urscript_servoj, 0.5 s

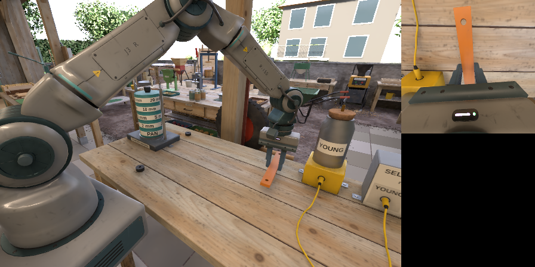R joints 22 50 -20 85 20 49 -46, 548 -332 59, 0 0 -100, 4 100 0, 27. Torso joints 582. Base. Camera -32 -388 408, 79 47 -40, 50 -86 -1
servoj([0.3767, 0.8769, -0.3430, 1.4794, 0.3504, 0.8492, -0.7972])
rq_move(191)
set_torso([0.582])
set_base([0.000, 0.000, 0.0000])

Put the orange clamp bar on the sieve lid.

servoj([0.1982, 0.6432, -0.3278, 1.6653, 0.2507, 0.8758, -0.8455])
rq_move(254)
set_base([0.000, 0.000, 0.0005])
